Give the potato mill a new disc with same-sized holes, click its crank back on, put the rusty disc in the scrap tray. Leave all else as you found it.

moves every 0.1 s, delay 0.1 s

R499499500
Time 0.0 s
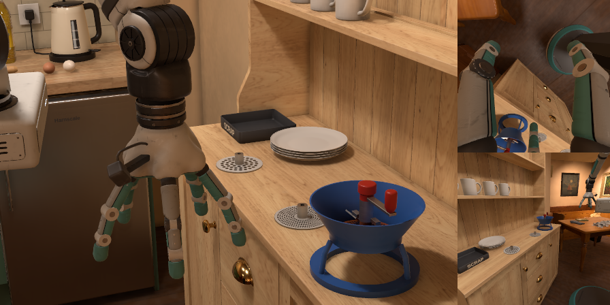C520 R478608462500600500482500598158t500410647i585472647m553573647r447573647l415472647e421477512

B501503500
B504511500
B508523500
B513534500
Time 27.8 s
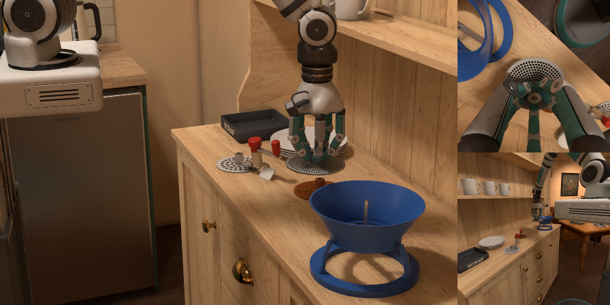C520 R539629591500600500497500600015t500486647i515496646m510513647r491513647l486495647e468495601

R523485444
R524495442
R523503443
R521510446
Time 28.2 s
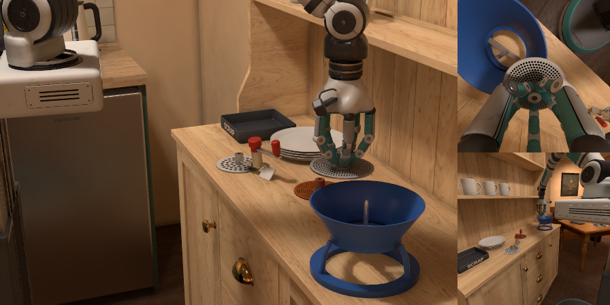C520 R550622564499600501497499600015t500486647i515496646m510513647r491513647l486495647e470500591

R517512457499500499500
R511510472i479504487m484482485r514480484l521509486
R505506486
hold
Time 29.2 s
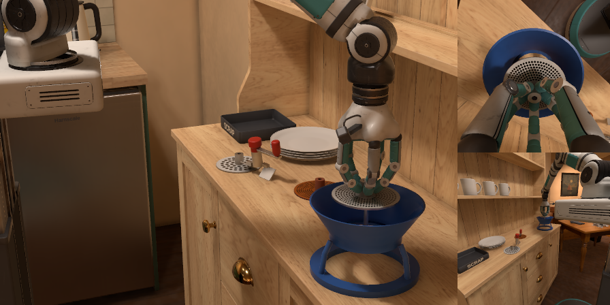C520 R556628546500600500497500600015t500486647i515496646m510513647r491513647l486495647e476512581

R499498502
hold
Rm483483485r514479484l521510486
hold
hold
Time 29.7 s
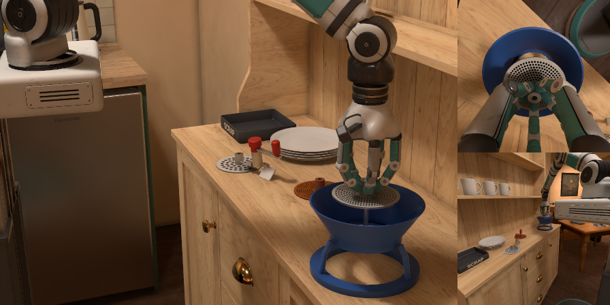C520 R556628547500600500497500600015t500486647i515496646m510513647r491513647l486495647e476512581

R499501500
R500503499500500499500
R500504498
R499504499
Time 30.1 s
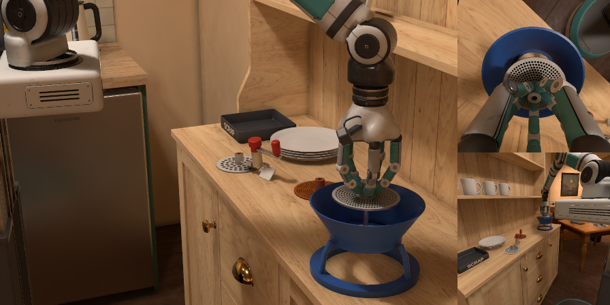C520 R557629547501600500497500600015t500486647i515496646m510514647r491513647l486495647e476512581

R499504500
R499504500
R499503500
hold
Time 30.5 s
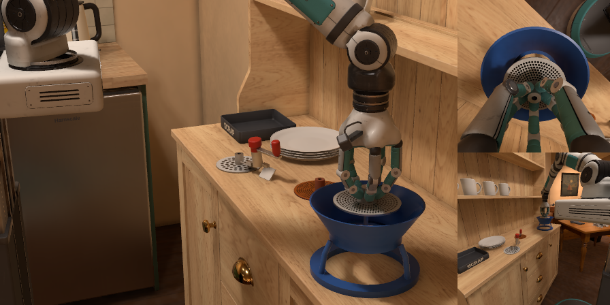C520 R557631546501600500497500600015t500486647i515496646m510514647r491513647l486495647e477513580

hold
R498505501
R498512501
R499519501
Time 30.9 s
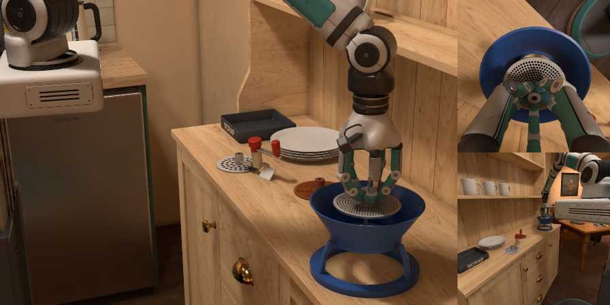C520 R557632546501600500497500600015t500486647i515496646m510514647r491513647l486495647e477514580

R499522500
R499523500
R499519500
R499513501
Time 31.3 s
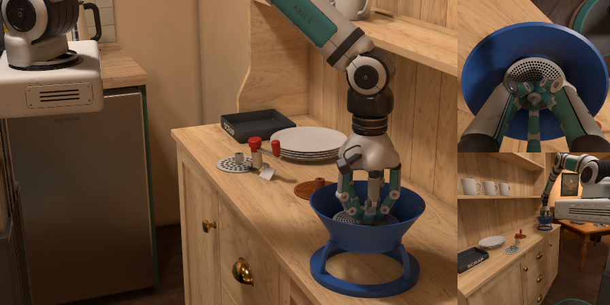C520 R557642546501600500497500600015t500486647i515496646m510514647r491513647l486495647e480520579

R499507501i479503487m482483486l521510486
R499502500500500499500
hold
hold
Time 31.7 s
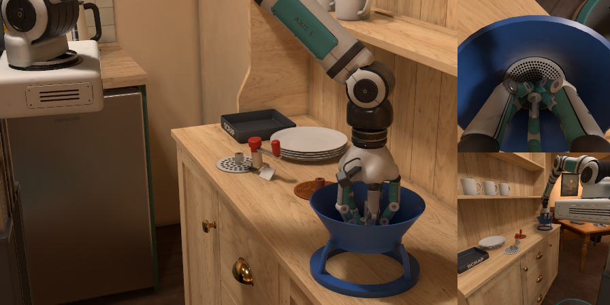C520 R557646546501600500497500600015t500486647i515496646m510514647r491513647l486495647e481522578

hold
R499498501t500509496i489502494m491491494r508489493l511506494
Rt500499500i499500500m500499500r501500500l501500500
R499497501i501500500m500501500r500501500l499500500
hold
